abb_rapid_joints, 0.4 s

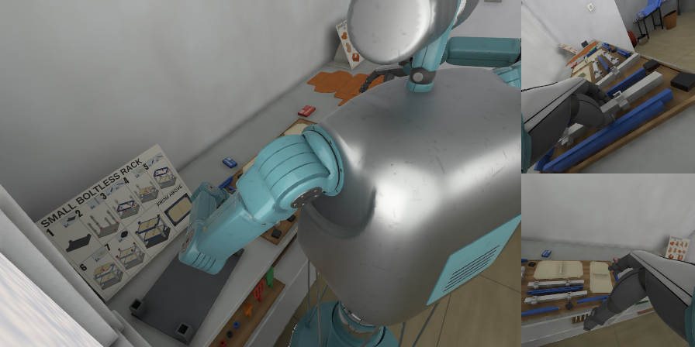R joints 57 91 -54 133 69 -50 67, 412 -301 354, 8 39 -92, 99 -15 2, 96, tips 15 -12 123, 21 106 124, 4 106 125. L joints 23 33 -35 73 85 -54 -61, 428 191 24, -9 -20 -98, -48 87 -14, 24, tips 17 -47 121, 21 -86 126, 4 -87 126. Torso joints 406. Base. Camera -265 425 835, 70 -30 -65, -44 -89 -6
T_ROB_R: MoveAbsJ [56.7,90.8,-53.8,133.2,68.5,-50.0,67.1], vmax, fine, tool0;
T_ROB_R: g_MoveTo 96.0;
T_ROB_R: Set_thumb [15.0,-12.0,123.1];
T_ROB_R: Set_index [21.2,105.6,124.3];
T_ROB_R: Set_middle [4.1,106.3,125.3];
T_ROB_L: MoveAbsJ [23.3,33.4,-35.5,73.1,85.2,-54.3,-60.6], vmax, fine, tool0;
T_ROB_L: g_MoveTo 24.4;
T_ROB_L: Set_thumb [16.6,-47.2,121.4];
T_ROB_L: Set_index [20.9,-86.4,125.6];
T_ROB_L: Set_middle [4.1,-86.9,125.7];
Set_torso [406.3];
Set_base [0.0,0.0,0.0];

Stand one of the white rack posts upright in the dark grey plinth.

T_ROB_L: MoveAbsJ [23.3,33.4,-35.4,73.2,85.2,-54.3,-60.5], vmax, fine, tool0;
T_ROB_L: g_MoveTo 2.2;
T_ROB_L: Set_thumb [18.0,-53.3,118.8];
T_ROB_L: Set_index [21.0,-80.4,125.6];
T_ROB_L: Set_middle [4.1,-79.9,125.7];
Set_base [0.0,0.1,0.0];
